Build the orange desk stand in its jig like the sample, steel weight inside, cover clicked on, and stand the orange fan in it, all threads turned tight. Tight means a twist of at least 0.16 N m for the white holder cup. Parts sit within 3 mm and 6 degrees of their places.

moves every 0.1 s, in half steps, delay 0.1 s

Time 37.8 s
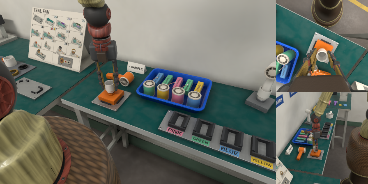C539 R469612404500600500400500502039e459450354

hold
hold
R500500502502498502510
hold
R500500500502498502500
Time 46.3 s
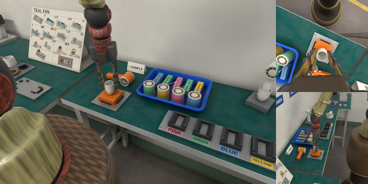C539 R469612404499600500400499503039e459451354

R500496498500500500500
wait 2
R502496498500500500511
R502498498502498500500
R502498498502496500500
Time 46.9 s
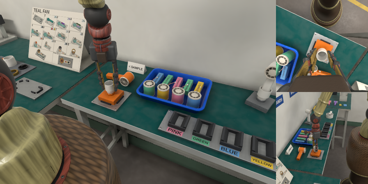C539 R469612405500600500400500502039e459451354

R502498498502496500500
R502498498502488500500
R500496496502452500500
R500496496500412500500
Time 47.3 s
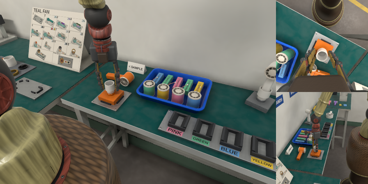C539 R469612405499600501401499486050e459450354

R500496498500392498500
R502498498502388498500
R502498498502388500500
R502496498500390500500
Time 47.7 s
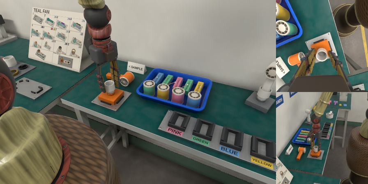C539 R469612404499600501443500418050e459451354

R502496498500390498500
R500496498500388498500
R500496498500388500500
R500496498502388500500
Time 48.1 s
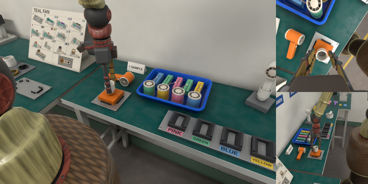C539 R469612405499600500523501403050e459451354

R502498496502390500500
R502498496500390498500
R502498498500388498500
R500498498500388498500
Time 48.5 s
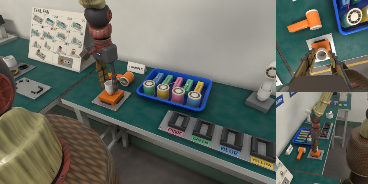C539 R469612405499600501587501451050e459451354

R500498496502390500500
R500496496502390500500
R502496496500388498500
R502496498500388498500
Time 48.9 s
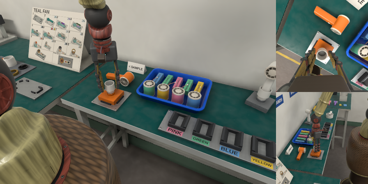C539 R469612404499600501598501522050e459451353

R500498498500388498500
R500498498502390498500
R500496498502390500500
R502496498500388500500
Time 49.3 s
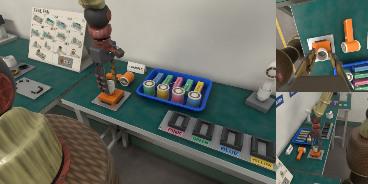C539 R469612404499600501540500592050e459451353

R502496498500388498500
R500498498502390498500
R500496498502390500500
R500496498500388500500
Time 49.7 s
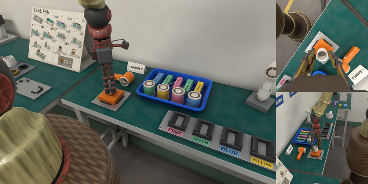C539 R469612404499600501459499591050e459451353

R502496498500388498500
R502498498502396498500
R500496498502436500500
R500496496500476500500
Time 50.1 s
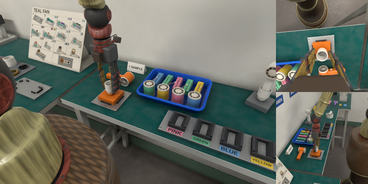C539 R469612405499600501410499544050e459451353

R502496496500496500500
hold
R500498498500502500482
hold
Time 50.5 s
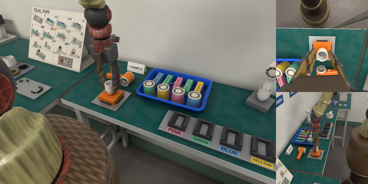C539 R469612404499600501409499542050e459451353

R500496498500502500500
hold
R502496498500504500500
hold
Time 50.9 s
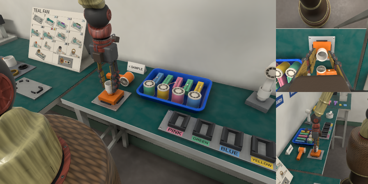C539 R469612404499600500410499544040e459451353

R500498498500510500500
R500498498500548502500
R500498498500590502500
R502498498500608502490
